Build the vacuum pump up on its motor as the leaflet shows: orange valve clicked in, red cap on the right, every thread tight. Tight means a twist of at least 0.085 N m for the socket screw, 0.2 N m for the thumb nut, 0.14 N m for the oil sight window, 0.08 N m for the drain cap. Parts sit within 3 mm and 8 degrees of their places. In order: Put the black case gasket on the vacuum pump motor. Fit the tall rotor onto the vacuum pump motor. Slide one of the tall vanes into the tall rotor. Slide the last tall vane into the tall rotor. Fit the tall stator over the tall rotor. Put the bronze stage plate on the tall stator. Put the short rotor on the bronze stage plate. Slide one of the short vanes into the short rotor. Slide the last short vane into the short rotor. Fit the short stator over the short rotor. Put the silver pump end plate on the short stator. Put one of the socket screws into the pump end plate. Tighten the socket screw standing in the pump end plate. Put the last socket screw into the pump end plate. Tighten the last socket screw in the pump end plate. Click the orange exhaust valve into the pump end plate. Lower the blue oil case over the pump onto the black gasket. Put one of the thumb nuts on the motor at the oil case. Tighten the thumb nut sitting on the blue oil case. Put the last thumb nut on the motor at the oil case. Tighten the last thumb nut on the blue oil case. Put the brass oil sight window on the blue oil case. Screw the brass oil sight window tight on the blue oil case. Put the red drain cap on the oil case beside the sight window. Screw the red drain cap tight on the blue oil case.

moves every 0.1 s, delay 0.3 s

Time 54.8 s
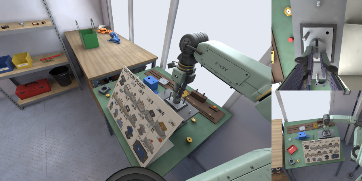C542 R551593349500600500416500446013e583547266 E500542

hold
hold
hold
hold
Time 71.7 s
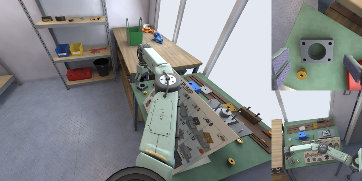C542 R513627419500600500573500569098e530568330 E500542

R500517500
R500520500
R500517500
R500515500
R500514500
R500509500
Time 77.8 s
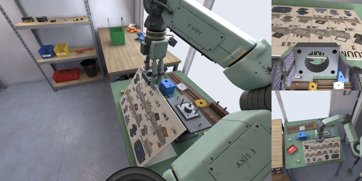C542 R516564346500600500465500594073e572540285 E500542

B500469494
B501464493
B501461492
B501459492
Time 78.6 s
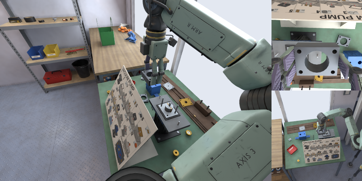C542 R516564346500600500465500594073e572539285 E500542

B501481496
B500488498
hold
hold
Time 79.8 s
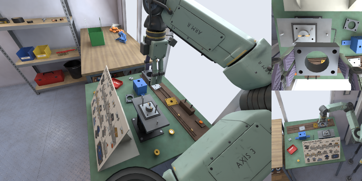C542 R516564346500600500465500594073e572539285 E500542

R499531475e514504474
R499530479e511500475
R499524486
R500513494
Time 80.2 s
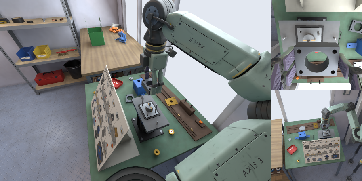C542 R516574339500600501465499594073e576543281 E500542

R500504498
hold
hold
R500504500
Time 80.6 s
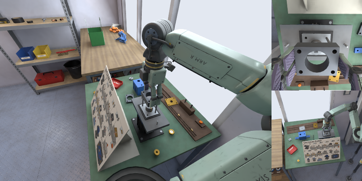C542 R516583334500600500465500594073e579545274 E500542

R500510499
R500517499
R500520500500501500500
R500519500
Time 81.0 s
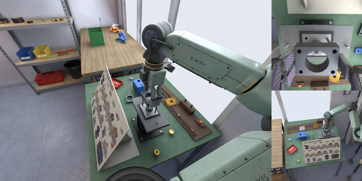C542 R516584334500600500465500594073e580545274 E500542

R500512500
R501505499
R501501500
hold
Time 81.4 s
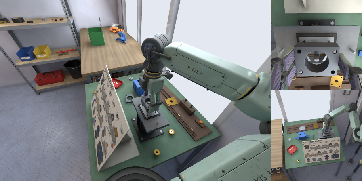C542 R516592334500600500465500594073e581548273 E500542

hold
R500506500
R500513500
R500515500
R501510500
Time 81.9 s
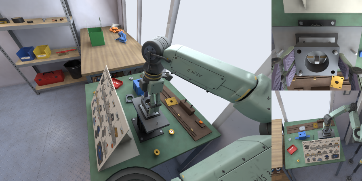C542 R516593334500600500465500594073e581549273 E500542

hold
hold
R500499500
hold
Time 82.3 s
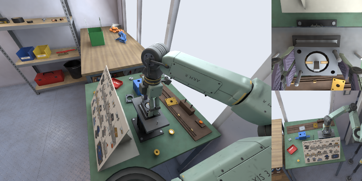C542 R516599334500600500465500594073e582551273 E500542

hold
R501499501
R501500502500500500512
hold
R501500501
hold
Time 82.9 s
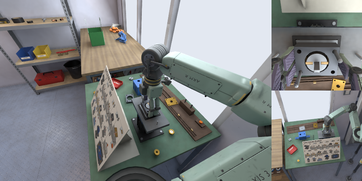C542 R516599334500600500465500594073e582551274 E500542

hold
hold
R500486500
R500472500
R501464501e495486501
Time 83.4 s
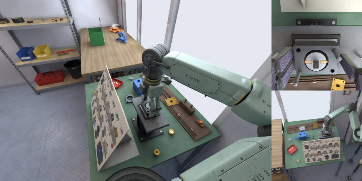C542 R516599334500600500465500594085e582552274 E500542

R503465503e495487501
R507477507e496492502
R511489511500500500492e498497502
R514496513e500501501
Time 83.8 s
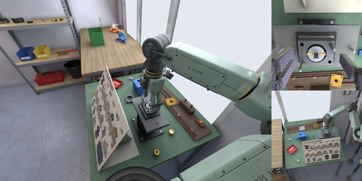C542 R516590334500600500465500594085e581548274 E500542

R517499515500501499500e500503503
R524500522
R531500530500501500500
R537501535500501500500
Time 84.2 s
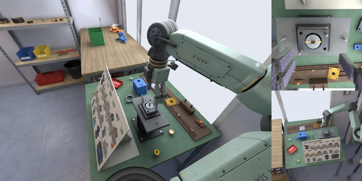C542 R520583338500600500465500594081e580546274 E500542

R540501537500502500500
R540504537501502500500
R539508537502501499500
R538518536504501499500
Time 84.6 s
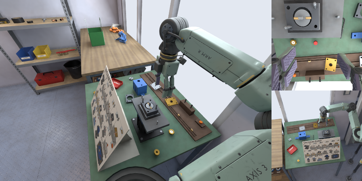C542 R533583350500600499467501594077e579548277 E500542

R534528532505502500500
R527539526507502501500
R520546520508502501500
R515551515509502501500
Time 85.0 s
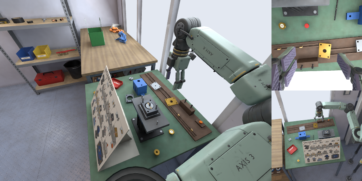C542 R549587365500600501469499595077e578551282 E500542

R511553511509502501500
R508550509509501502500e510534488
R506546507507501502500e508534488
R504538504504501501500
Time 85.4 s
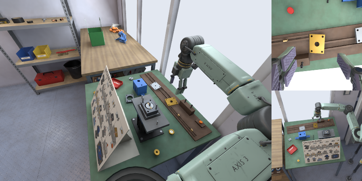C542 R558605374498599510471490595077e581562282 E500542

R501531502
R500517500501500500500
R500506500
hold
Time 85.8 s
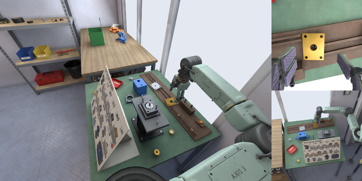C542 R561624377496598519473481594077e584574278 E500542

hold
R504507502500500499500
R508513503
R507518502
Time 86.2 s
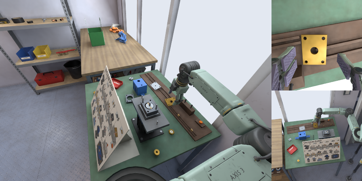C542 R561628377496598520473480594077e585577277 E500542

R503517501
R500511500
hold
hold
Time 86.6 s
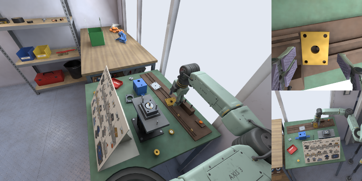C542 R563633378496598520473480594077e585579277 E500542

R500500500500500500460
R500500500500500500460
R500500500500500500460
R500500500500500500460
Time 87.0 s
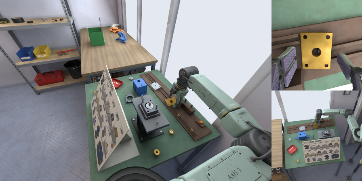C542 R563635378496598520473480594077e585580277 E500542

R500500500500500500460
R500500500500500500460
R500500500500500500490
R500500500500500500490
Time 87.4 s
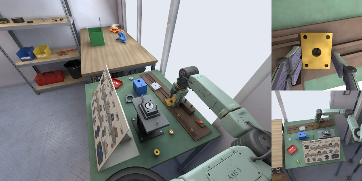C542 R563635378496598520473480594055e585580277 E500542

R500500500500500500490
hold
hold
hold
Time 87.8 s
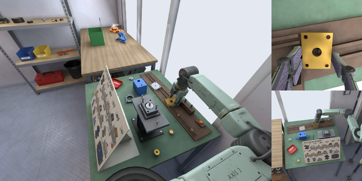C542 R563635378496598520473480594055e585580277 E500542

hold
R498493501
R495486502
R493482503500499500500
R493481501500498500500
R492479498501493500500
R489475493501488500500
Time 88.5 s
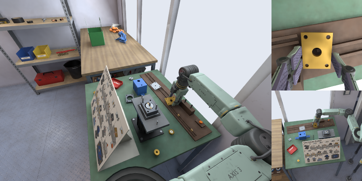C542 R562633378496598520473480594055e584579278 E500542

R486468488500480500500
R482462484499474500500
R478455480500468500500
R476453478500466501500
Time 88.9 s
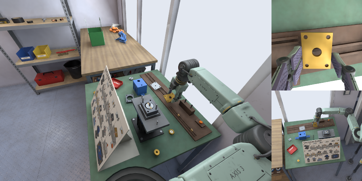C542 R559624377495598520464479591055e584575278 E500542

R476451478499465501500
R476451478499465500500
R474453476500464499500e495477503
R472457474500464499500e494470499
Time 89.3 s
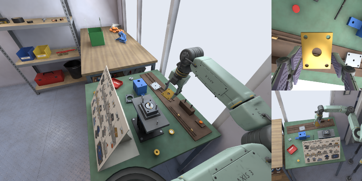C542 R550607370488598517430480569055e585568275 E500542

R468465470499466497500e493462494
R463473466499467494500e493467494
R460484463500470492500e494478498
R460493463499473491500
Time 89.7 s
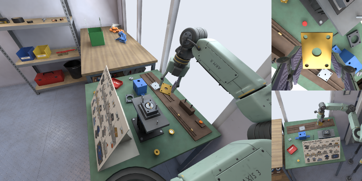C542 R540588360483598509405481526055e583558276 E500542

R466498467499478492500
R471500472499482493500
R480505481498488495500
R488509489498493497500
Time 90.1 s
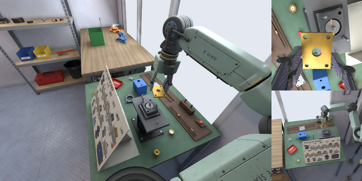C542 R524581345492600503402492484055e581548274 E500542

R494508495499497499500
hold
R500499500
hold
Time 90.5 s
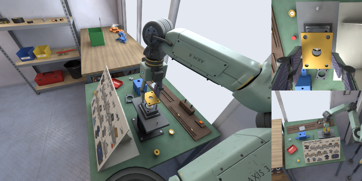C542 R515583337500600500406500465055e579546276 E500542

R500500500
R500504500
R500509501500500499500
R500515501
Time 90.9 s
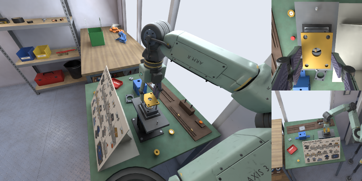C542 R515584336500600500406500465055e579546276 E500542

R500519500
R500518500
R500515500
R500508500
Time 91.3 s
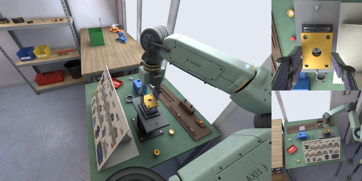C542 R515587336501600500406501465055e579547277 E500542

hold
hold
R500499501
R501500502500500500512
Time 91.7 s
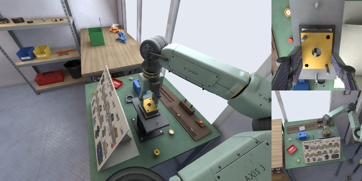C542 R515594336500600500406500465055e580550277 E500542

hold
hold
hold
hold
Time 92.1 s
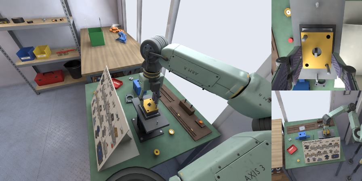C542 R515594337500600500406500465059e580550277 E500542

hold
R500485500
R500470501
R498461504
R495463509500500500490
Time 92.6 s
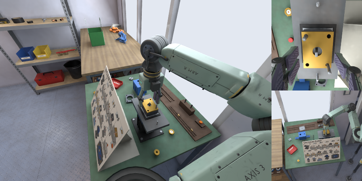C542 R515594337500600500406500465067e580550277 E500542

R488473522
R481486534
R477496544
R475499549500501500500
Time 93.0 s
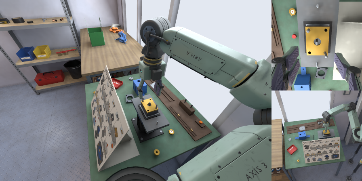C542 R514580339500600500406500465067e577544278 E500542

R472500552
R472501552
R472501552
R473502552501501500500
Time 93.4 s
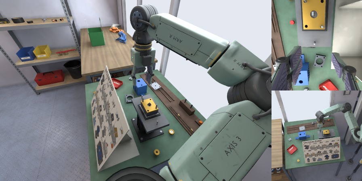C542 R506576355500600499406500465057e567539293 E500542

R473506551
R475511547
R481519537
R487526526502501500500
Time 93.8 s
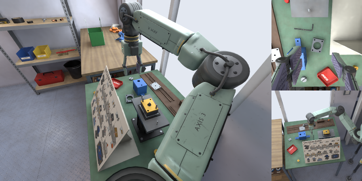C542 R494576377500600499406499466057e550539310 E500542

R493532515
R496534508
R498536503
R500535501
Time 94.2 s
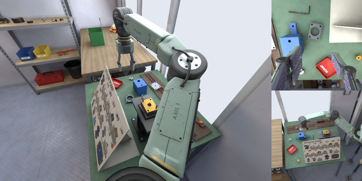C542 R486583392500600499406499467057e536543321 E500542

R501536500
R500534500
R500532500
R500528500
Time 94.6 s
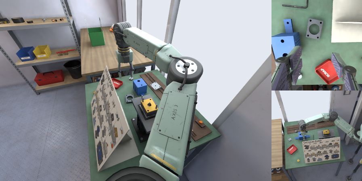C542 R485597394500600500406500467057e538550323 E500542

R500518500
hold
R500500499
hold
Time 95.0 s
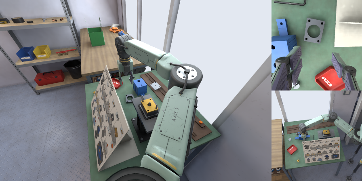C542 R485610394500600500406500467057e541556323 E500542

hold
B503496502
B509489504
B516481507
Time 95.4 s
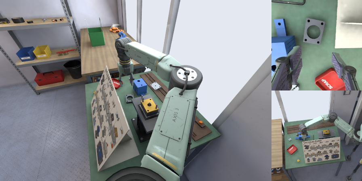C542 R485612394500600500406500467057e541557323 E500542

B522473510
B527467512
B531463513
B532461514
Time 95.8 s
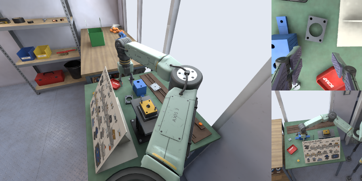C542 R485612394500600500406500467057e541557323 E500542

B533460515
B531462515
B529465513
B525470512
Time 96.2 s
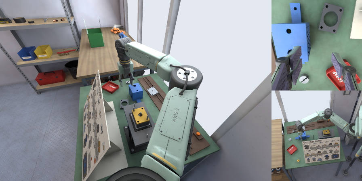C542 R485612394500600500406500467057e541557323 E500542

B520477509
B514484506
B507491503
R500500500
